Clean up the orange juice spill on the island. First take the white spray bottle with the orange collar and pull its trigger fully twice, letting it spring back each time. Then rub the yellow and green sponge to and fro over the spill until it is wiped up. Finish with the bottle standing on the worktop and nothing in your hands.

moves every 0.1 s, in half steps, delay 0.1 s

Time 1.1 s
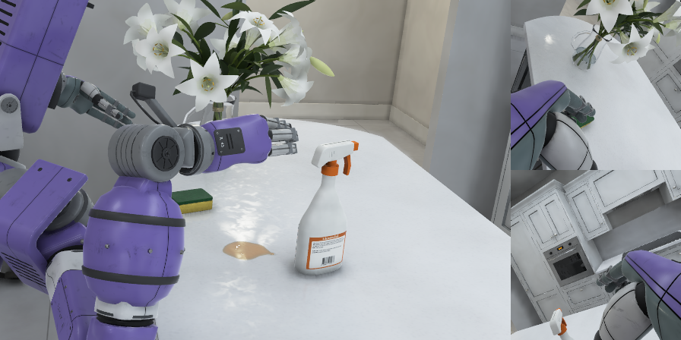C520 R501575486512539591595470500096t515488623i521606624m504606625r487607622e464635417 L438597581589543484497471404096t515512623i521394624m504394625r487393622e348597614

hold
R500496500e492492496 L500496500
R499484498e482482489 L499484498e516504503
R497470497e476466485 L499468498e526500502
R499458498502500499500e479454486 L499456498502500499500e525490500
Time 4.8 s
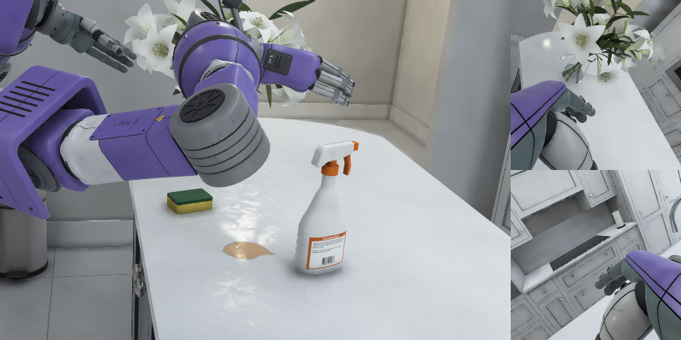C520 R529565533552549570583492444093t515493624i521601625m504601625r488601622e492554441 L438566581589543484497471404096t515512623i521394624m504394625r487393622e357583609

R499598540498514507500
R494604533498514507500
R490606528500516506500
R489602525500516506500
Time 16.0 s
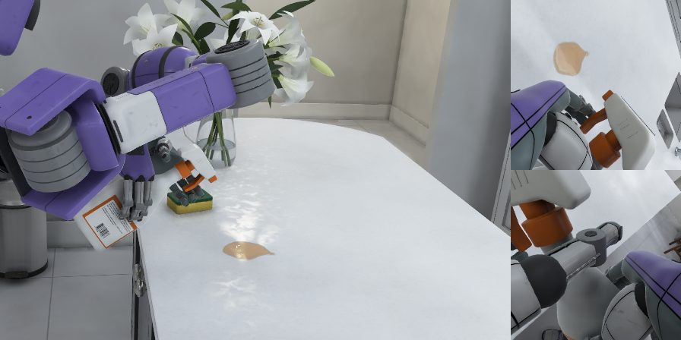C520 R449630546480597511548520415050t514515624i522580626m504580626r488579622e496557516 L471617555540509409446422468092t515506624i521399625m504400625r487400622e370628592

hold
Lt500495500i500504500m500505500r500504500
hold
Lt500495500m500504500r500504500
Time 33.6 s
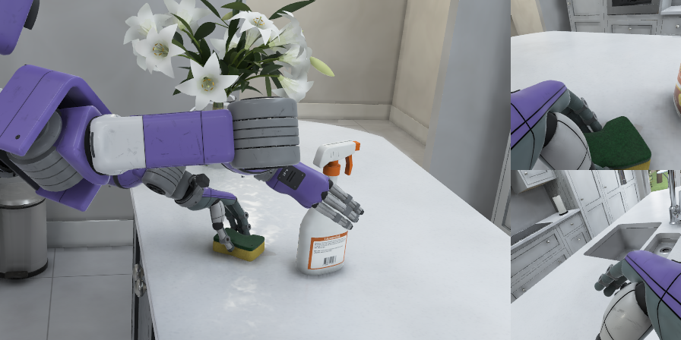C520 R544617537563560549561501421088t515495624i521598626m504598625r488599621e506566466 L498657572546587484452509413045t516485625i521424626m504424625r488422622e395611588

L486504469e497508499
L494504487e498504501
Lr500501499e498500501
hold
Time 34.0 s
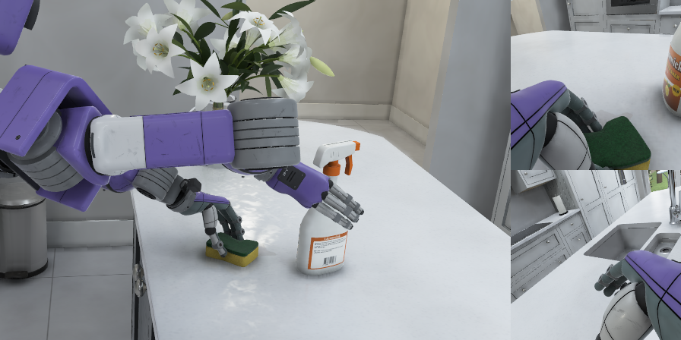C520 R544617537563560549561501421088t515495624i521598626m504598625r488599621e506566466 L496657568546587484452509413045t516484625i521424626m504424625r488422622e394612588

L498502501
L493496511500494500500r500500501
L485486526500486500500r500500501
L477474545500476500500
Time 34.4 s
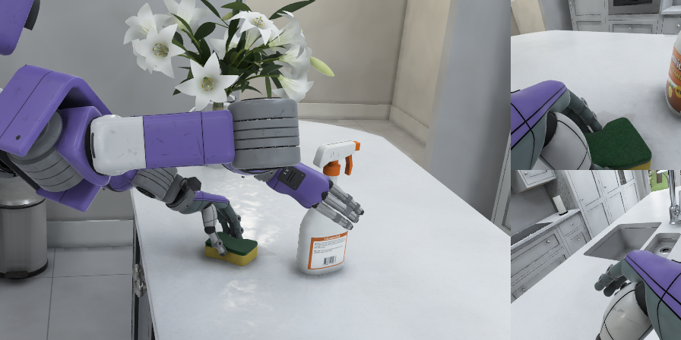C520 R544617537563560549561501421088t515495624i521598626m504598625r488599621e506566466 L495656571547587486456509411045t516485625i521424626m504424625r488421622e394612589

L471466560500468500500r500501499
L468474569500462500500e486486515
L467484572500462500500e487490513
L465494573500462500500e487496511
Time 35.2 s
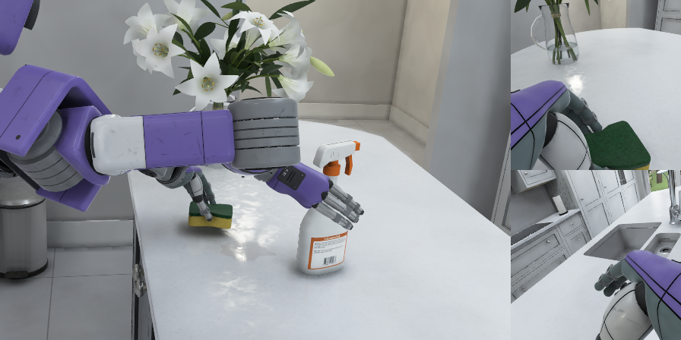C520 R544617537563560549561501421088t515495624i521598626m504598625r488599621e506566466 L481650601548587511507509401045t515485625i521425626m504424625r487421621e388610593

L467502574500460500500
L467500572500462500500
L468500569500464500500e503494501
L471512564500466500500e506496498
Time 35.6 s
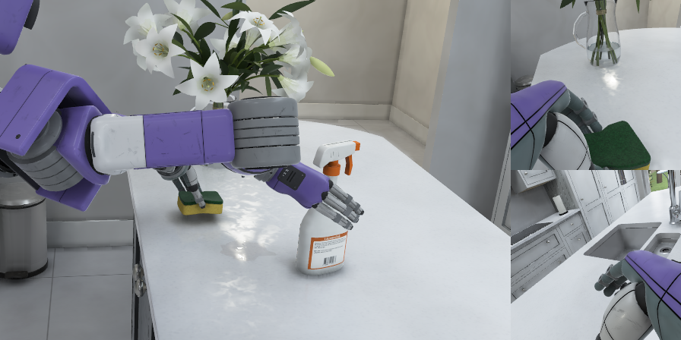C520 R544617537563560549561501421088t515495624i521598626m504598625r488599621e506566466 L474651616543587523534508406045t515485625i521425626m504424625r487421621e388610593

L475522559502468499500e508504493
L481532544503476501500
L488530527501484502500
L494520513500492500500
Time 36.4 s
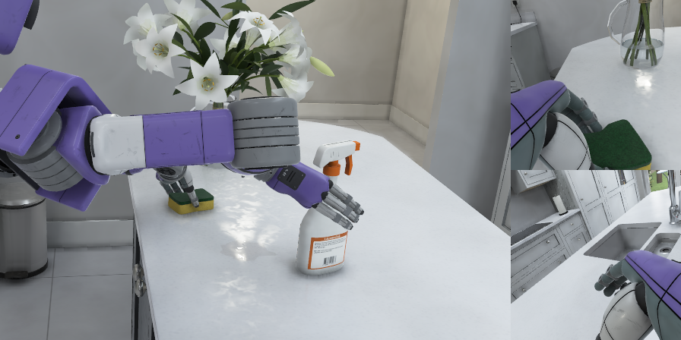C520 R544617537563560549561501421088t515495624i521598626m504598625r488599621e506566466 L469657627538587532552509415045t515485625i521425626m504424625r487421621e390612591

Lt499504500i500493500m500494500r500494500
Lt499511500i500486500m500486500r500488500
Lt499512500i500485500m500485500r500488500
Lt500510499
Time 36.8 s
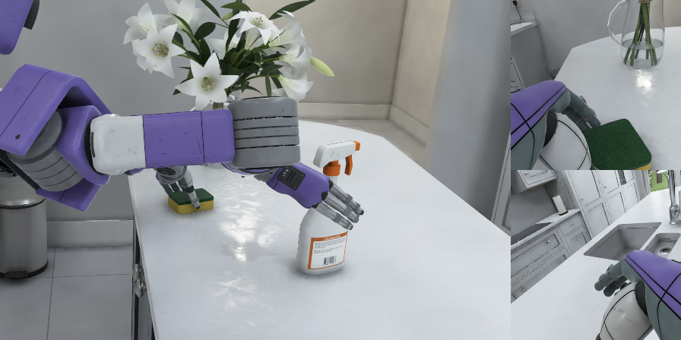C520 R544617537563560549561501421088t515495624i521598626m504598625r488599621e506566466 L469657627538587532552509415068t515495625i521412626m504412625r487410622e390612591

Lt500505499
L497490497t500501500
L489474491t500499500
L480452483
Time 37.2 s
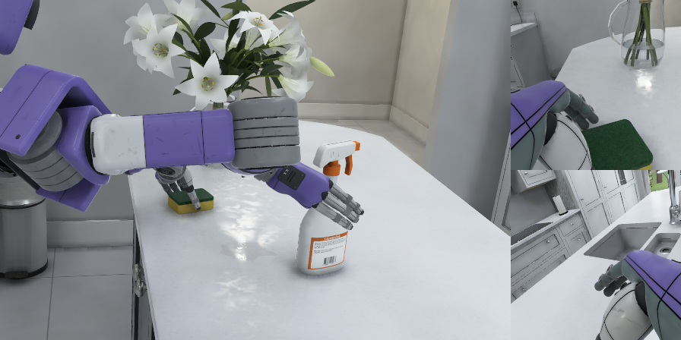C520 R544617537563560549561501421088t515495624i521598626m504598625r488599621e506566466 L468655626538587532552509415077t515499625i521408626m504408625r487407621e389611592

L471432476e475476527
L468430475e477472526
L474442479
L487464487
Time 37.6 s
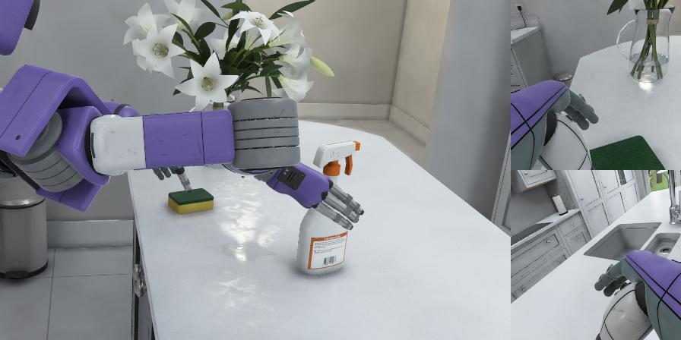C520 R544617537563560549561501421088t515495624i521598626m504598625r488599621e506566466 L462642621538587532552509415076t515498624i521408626m504408625r487407621e384607597

L494484496
L499498498
hold
hold
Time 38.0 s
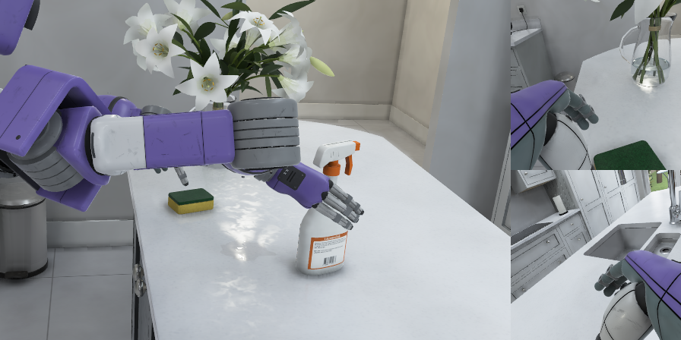C520 R544617537563560549561501421088t515495624i521598626m504598625r488599621e506566466 L462640621538587532552509415076t515498624i521408626m504408625r487407621e384606597

L500500500
hold
hold
hold
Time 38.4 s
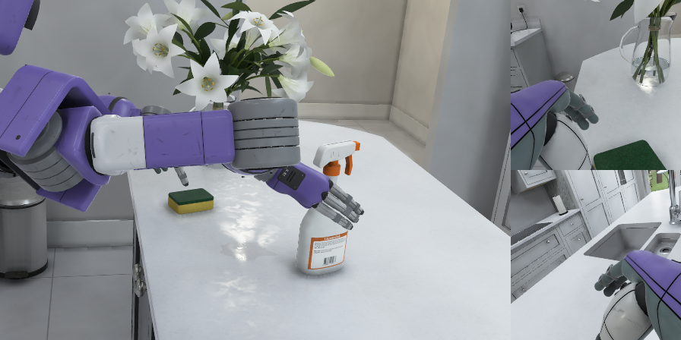C520 R544617537563560549561501421088t515495624i521598626m504598625r488599621e506566466 L462640621538587532552509415076t515498624i521408626m504408625r487407621e384606597

hold
hold
hold
hold
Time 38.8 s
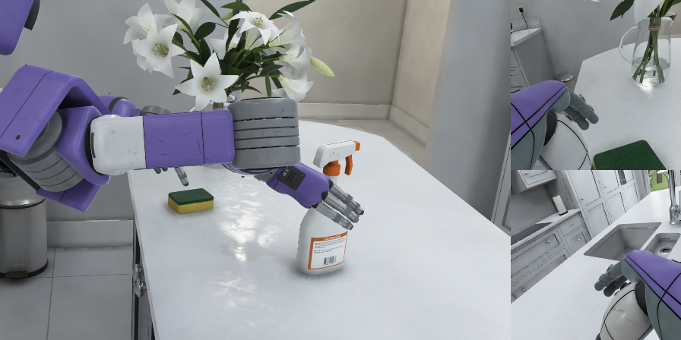C520 R544617537563560549561501421088t515495624i521598626m504598625r488599621e506566466 L462640621538587532552509415076t515498624i521408626m504408625r487407621e384606597

hold
hold
hold
hold
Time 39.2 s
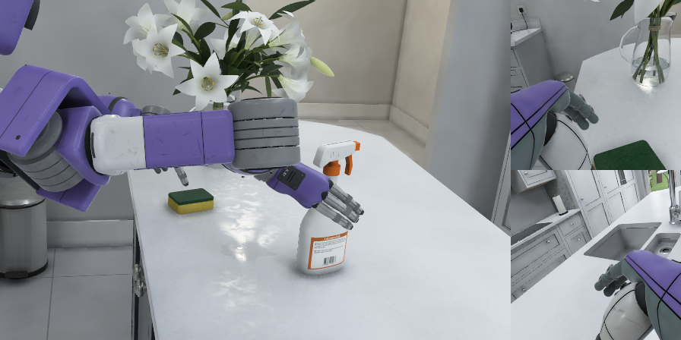C520 R544617537563560549561501421088t515495624i521598626m504598625r488599621e506566466 L462640621538587532552509415076t515498624i521408626m504408625r487407621e384606597

hold
hold
hold
hold
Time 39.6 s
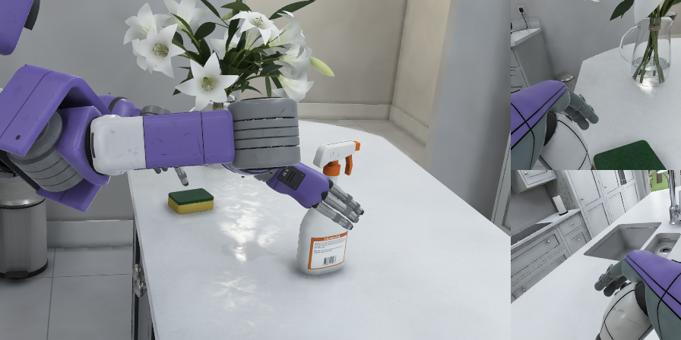C520 R544617537563560549561501421088t515495624i521598626m504598625r488599621e506566466 L462640621538587532552509415076t515498624i521408626m504408625r487407621e384606597

done
